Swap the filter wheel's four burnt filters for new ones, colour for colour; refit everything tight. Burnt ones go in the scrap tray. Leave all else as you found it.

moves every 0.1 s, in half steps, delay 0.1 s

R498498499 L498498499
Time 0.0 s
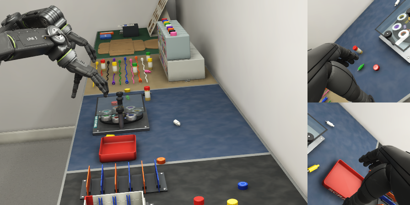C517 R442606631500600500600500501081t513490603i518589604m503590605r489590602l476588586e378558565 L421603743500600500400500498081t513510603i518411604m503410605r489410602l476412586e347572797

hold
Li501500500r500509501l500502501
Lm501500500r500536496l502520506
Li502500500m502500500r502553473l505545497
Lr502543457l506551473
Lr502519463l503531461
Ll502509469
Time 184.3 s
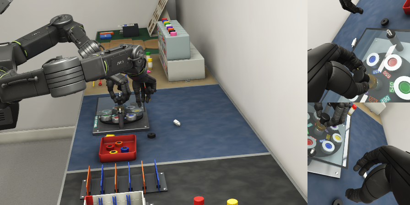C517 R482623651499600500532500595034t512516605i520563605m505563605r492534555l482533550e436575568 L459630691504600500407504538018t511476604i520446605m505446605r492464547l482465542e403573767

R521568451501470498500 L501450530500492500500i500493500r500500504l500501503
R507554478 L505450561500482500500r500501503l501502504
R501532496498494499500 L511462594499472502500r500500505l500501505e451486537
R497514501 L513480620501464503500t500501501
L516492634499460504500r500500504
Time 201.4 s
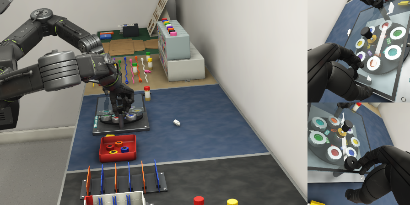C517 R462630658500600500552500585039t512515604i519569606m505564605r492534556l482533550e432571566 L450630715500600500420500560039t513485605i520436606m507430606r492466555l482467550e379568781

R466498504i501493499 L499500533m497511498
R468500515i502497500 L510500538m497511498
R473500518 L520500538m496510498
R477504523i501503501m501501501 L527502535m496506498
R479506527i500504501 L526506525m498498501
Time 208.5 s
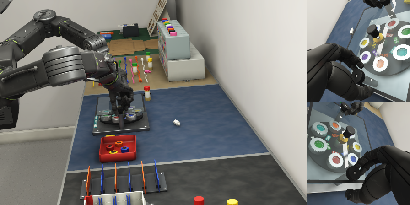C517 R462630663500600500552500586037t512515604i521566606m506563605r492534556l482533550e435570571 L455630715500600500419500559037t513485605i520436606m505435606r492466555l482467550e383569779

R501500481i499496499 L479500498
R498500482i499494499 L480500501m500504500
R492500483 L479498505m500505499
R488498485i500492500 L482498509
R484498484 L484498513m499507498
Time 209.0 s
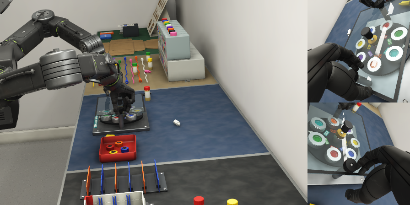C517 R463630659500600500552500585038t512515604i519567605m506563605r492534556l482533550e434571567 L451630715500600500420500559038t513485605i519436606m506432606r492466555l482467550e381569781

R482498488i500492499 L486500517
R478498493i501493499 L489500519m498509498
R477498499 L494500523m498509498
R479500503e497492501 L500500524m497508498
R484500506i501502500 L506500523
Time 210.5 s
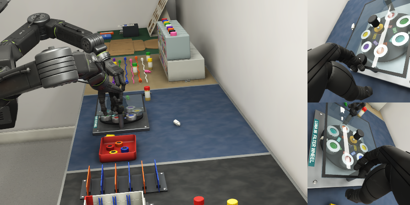C517 R453629660501600501552499585032t512515604i520564605m505556603r492534556l482533550e433569567 L452630724500600500420500560034t513485605i519444604m504433606r492466555l482467550e377572783

R508506534m501514503 L538504490i501485501
R524502528m499503500 L530502470i501487501
R540496512m498495499 L508496452i500501500
R546496497m498493499e504498508 L490496447i500506500
R534498492 L485496461i500507500
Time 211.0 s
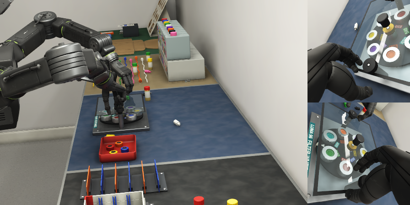C517 R456630667500600500552500586038t512515604i520564605m506568606r492534556l482533550e437568574 L460631721499600500420499559040t513485605i520429605m505436605r492466555l482467550e384570780

R518498495 L492498480
hold
hold
hold
R498500489 L488500499
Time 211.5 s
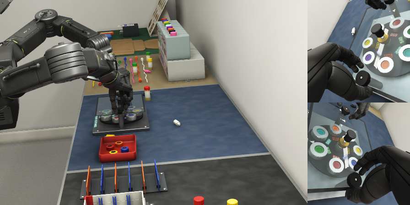C517 R461630666500600500552500586036t512515604i520564605m505563605r492534556l482533550e437568574 L458630716500600500419500559036t513485605i520436605m505436605r492466555l482467550e385569778

R499500480 L478500500
R503500478 L476500496
R506500480 L478500493
R507500483 L482500490
R507500483 L481500492
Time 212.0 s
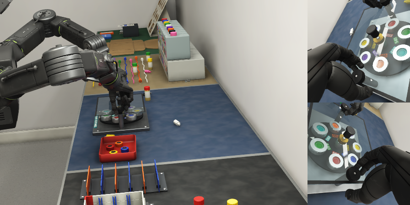C517 R462630663500600500552500586037t512515604i520566605m505563605r492534556l482533550e435569571 L455630715500600500419500559037t513485605i520436605m505435606r492466555l482467550e383569779

R501500481i499496500 L481498497m500503499
R496498481 L480498501m500504499
R492498483i500494499 L479498505
R488498485 L482498509m500506499
R485500487i500492499 L484498513m499507499
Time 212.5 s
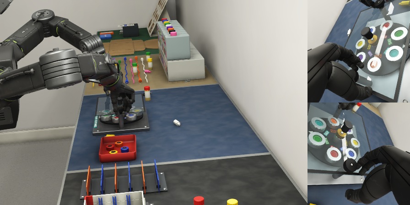C517 R463630659500600500552500585038t512515604i519568606m505563605r492534556l482533550e433571567 L451630715500600500420500559038t513485605i520436605m506433606r492466555l482467550e381569780

R481498489i500492499 L486500517m499508499
R478498493i501492499 L488500521m498509498e486500507
R478498497 L493500524m498510498
R479500503i501499500 L500500524m498509498
R481502507i501502501 L508500524m498506499
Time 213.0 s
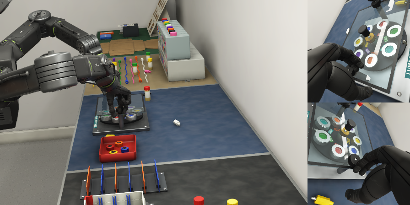C517 R460630656500600500552500585033t512515604i519558604m505563605r492534556l482533550e431571564 L448630717500600500420500560036t513485605i520436605m507437605r492466555l482467550e377570782

R484502509i501503501 L512502522m498501500
R483502510i501506501 L512502518m498497501
R482502512i501507501m501501500 L510504517m498494502
R481502514i501508501 L512504518m499491503
R482502517i501507501 L514504519m500489503
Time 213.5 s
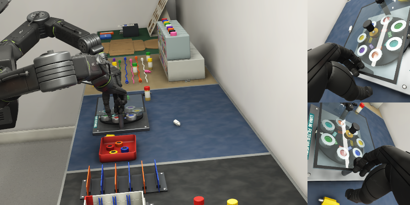C517 R456630657501600501552499585032t512515604i520559605m503561605r492534556l482533550e431571565 L450630721500600500420500560030t513485605i521438605m504446602r492466555l482467550e376571783

R485504519i500503500m502506501 L517504518i499496500m500489503
R489504519i499499500m502509502 L520504513i499493501m500490502
R493506522m503511503 L523504508
R491506528m503513504 L529504507i499489501m501499500
R492506533m503515504e519484537 L535504505i500487502m501503500
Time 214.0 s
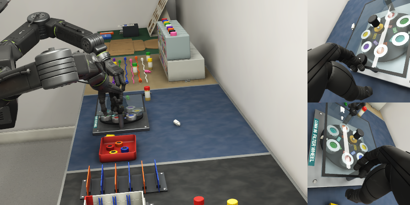C517 R453629660501600500552499585032t512515604i520564606m505556602r492534556l482533550e433570567 L452630724500600500420500560034t513485605i519444604m504433606r492466555l482467550e377571783

R507506536m502515504 L538504490i501485501m501504499
R523500530m499503501 L530500470
R533496512m498496499 L508496452i501500500e533478476
R537498496m498494499 L490496447i501505500
R531498482 L485498461i500506500
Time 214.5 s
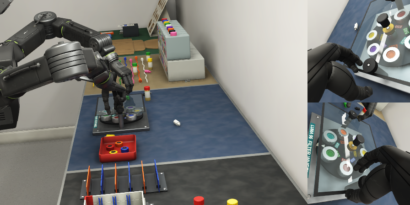C517 R456630667500600500552500586038t512515604i520564606m507568606r492534556l482533550e437568574 L459631721499600500420499559039t513485605i520430605m505436605r492466555l482467550e384570780

R524498475m499498499
R518498476 L496500495i500502500
R514500483
R508500484 L498498499
R505500482i500497499
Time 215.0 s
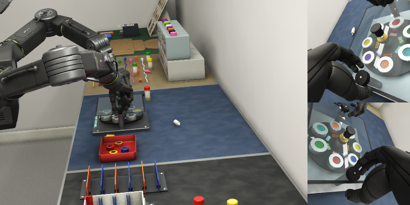C517 R462630663500600500552500586037t512515604i520566606m505564605r492534556l482533550e435569571 L458630716500600500419500559036t513485605i520436606m505436605r492466555l482467550e385568778

R501498481
R498498482i499495499
R493498481
R488500482i499492499
R484500484
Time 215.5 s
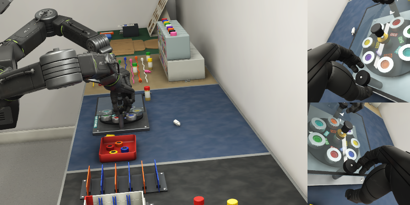C517 R463630659500600500552500585038t512515604i520568605m505564605r492534556l482533550e434571567 L458630716500600500419500559036t513485605i520436606m505436605r492466555l482467550e385568778

R482500488i501491499
R478498490i501490500
R477498494
R474498499
R474498506
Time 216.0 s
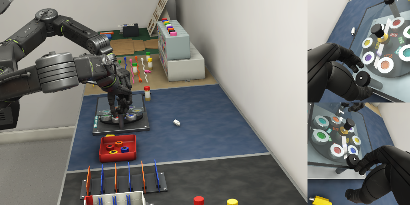C517 R461630656500600500553500585035t512515604i518562605m505564605r492534556l482533550e431572564 L458630716500600500420500559036t513485605i520436606m505436605r492466555l482467550e385568778

R477500509i502500500e503490507
R483502510i502502500
R483502510i502504500
R479500513i501505501
R476500515i500506501m502501501
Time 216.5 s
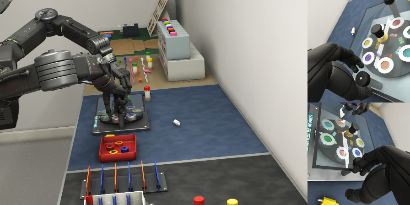C517 R457630657500600500553499585032t512515604i521557605m503563604r492534556l482533550e431570565 L458630715500600500420500559036t513485605i520436606m505436605r492466555l482467550e385568778

R475502519i500506500m504501501
R477502523i500506500
R482504527i499502500m504506502
R489506531i499500500m504509503
R494506534m503511504
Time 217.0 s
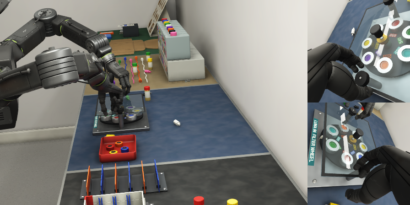C517 R453629660501600501552499585033t512515604i521565605m505556603r492534556l482533550e433569567 L457630716500600500419500559036t513485605i520436606m505436605r492466555l482467550e385568778

R507504536i500499500m502511503
R522502532m499504500
R539498514m498498499
R548498496m498497499
R537498491
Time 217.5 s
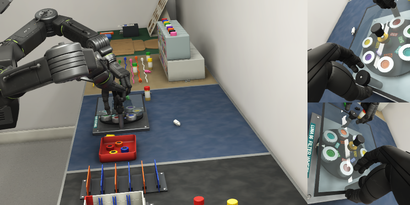C517 R456630667500600500552500586037t512515604i520564605m507566606r492534556l482533550e437568574 L458630716500600500419500559036t513485605i520436606m505436605r492466555l482467550e385568778

Re500498500
R504498498
hold
hold
R498500499500474500500t500502500i500497500m500497500 L498500499500472500500t500497500i500503500m500502500
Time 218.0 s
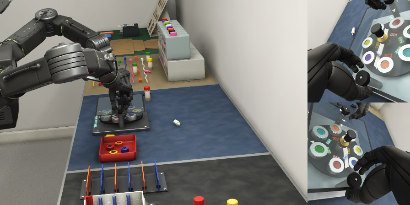C517 R461630666500600500552500586036t512515604i520564605m506564605r492534556l482533550e437568574 L458630716500600500419500559036t513485605i520436606m505436605r492466555l482467550e385568778

R498500499500444500500t500504500i500498500r500500499 L498500499500444500500t500496500m500501500e506490492
R498500499500420500500t500502500 L498498499500420500500t500490498i499505499m500504499r500500499l500500499
R498498499500408500500t500505499i500498499m500497499 L498498499501408498500t500498499i500502499m500501500r500500501l500500501
R497498501503402499500t500499500i500499500m500499500 L500496500501402498500t500502500i500499500l500500501
R497498501503404499500t500499500 L500496500499406497500r500500501
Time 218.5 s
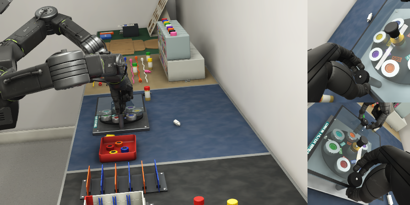C517 R461630666500600499512501599030t513519604i520561605m506561605r492534555l482533550e438574573 L458631716499600501402499521026t513478604i520441605m505439604r492466555l482467550e387565776

R496498499503434499500 L500498500499434497500
Rm500501500
R496498499500490500500
R497498501e503494507 L496498499502498501500
hold
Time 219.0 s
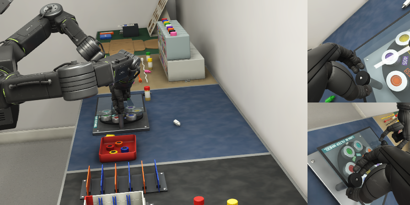C517 R461630666500600500468500595031t512518604i520561605m506561605r492534555l482533550e442581576 L458630716500600500403500476031t513482604i520439605m505439605r492466556l482467550e393563770

hold
hold
Rt500502500i500498500m500497500 Lt500497500i500503500m500502500
Rt500508500i500496500m500495500 Lt500495500i500505500m500508500
Rt500504500i500496500m500495500 Li500505500m500509500
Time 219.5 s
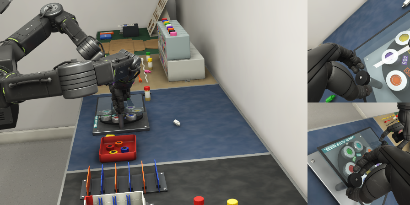C517 R461630666500600500468500595030t512518604i520560605m506561605r492534555l482533550e442580577 L458630716500600501403500476030t513482604i520439605m505439605r492466556l482467550e394562770

Rt500504500i500495500m500495500 Lt500496500i500505500m500504500
Rt500498500i500495500m500495500 Lt500501500i500505500m500499500
Rt500501500i499500500m500499500 Lt500494499i500502500m500503499r500500499l500500499
Rt501513496i499495498m499494497l500500499 Lt501481494i499507497m500510496r500500497l500500498
R498500499t503526491i498490497m499489495r500500498l500500498 Lt502480494i499508497l501500498
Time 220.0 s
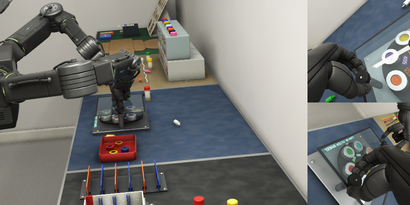C517 R461630666500600500468500595022t512521605i520555606m506556606r492534555l482533550e442580577 L458630716500600501403500476022t513479605i520445606m505445605r492466556l482467550e394562770

R498500499500502500500t504533485i498485494m499485492 L498500499500502500500t502479493i498509497m500510496r500500497l501500498
R497500501500514500500t503531486m499485493r500500497l500500498 L498500499500514500500t503478492i498510497m499511496l501500498
R499498502500526500500t502524491i499488496m500487495l500500498 L500500500500526500500r500500498
R500498500500536500500i499489497m500488495r500500498 L499498502498536499500r500500498l500500498
R500498500500538500500t502522492i499490498m500489496r500500498l501501498 L500498500498538499500r500500498
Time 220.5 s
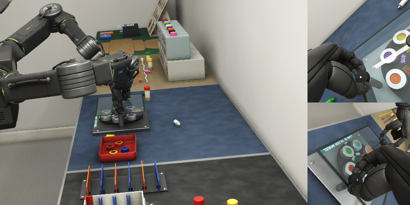C517 R461630666500600500475500597018t512524604i520554604m505555605r492533552l482533547e441579576 L458630716500600501401500483018t513477604i520446605m504446605r492466552l483467547e392563771

R500498500500532500500i498491497m499488495r500500498 L498498499500532500500t500478492r500500498l500500498
R498500499501522498500t504523492i498491497r500500498l500500498 L498500499500522500500m501509496r500500498
R498500499501516498500t505526490i497489496m499486494r500501498l500500498 L498500499500516500500t498477491i499511496m501510495r500499498l500499498e493498503
R500498500500514500500t507529487i497487495m499485493e496486499 L498498499500514500500t499474489i499513495m500511494
R500498500500514500500t508531486i497486495m499484493r500501499l500501499 L499498497500514500500t499471487i498514495m500513494
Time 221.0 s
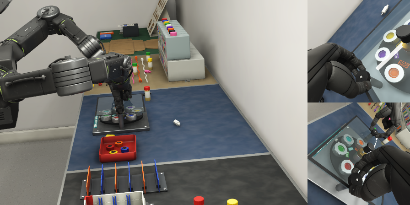C517 R461630666500600500497500600017t510524604i520553605m505555605r492534549l482534544e439577573 L458630716500600500400500506018t516476604i520446605m505447605r492466549l482467544e389565775

R500498500500514500500r500501499 L499498497500512500500t499470487i498515495m500514494r499499499l500499499
R500498500500512500500 L499498497500512500500
R500500500500512500500 L499500497500514500500t499470486
R500500500500514500500 L499500497500514500500
R498500499500500500500r499501499 L498498499500498500500
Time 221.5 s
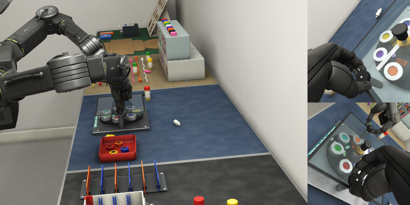C517 R461630666500600500507500600017t510524604i520553605m504554605r492535548l482535543e438575573 L458630716500600500401500516017t515477604i521447605m506447605r491465547l482465543e388565775

hold
Rt510532485
hold
hold
L499500497500510500500
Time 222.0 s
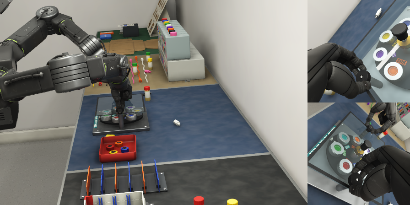C517 R461630666499600500507500600017t510524604i520553605m504554605r491536547l482535543e438575573 L458630716500600500401500515017t515476604i521447605m506447605r491465547l482465543e388565775

L499500497500518500500t498470486r500499499
Ri497485494 L498498499500522500500
L498498499498520499500
hold
L499498497500506500500
